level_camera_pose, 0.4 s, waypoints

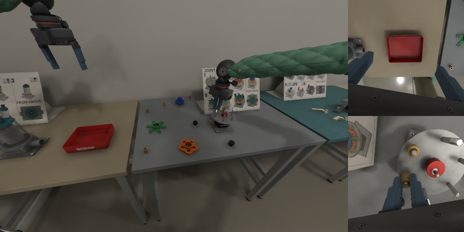R 244 348 568, 0 100 0, 59 0 -81, 15. L -420 108 494, -1 100 0, 100 1 -8, 110. Base. Camera 451, 0 58 81, 100 0 0
R561587392500600500559500419015 L395527374499600500600501492110 B500500500

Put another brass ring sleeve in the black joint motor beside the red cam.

R561589392500600500559500419000
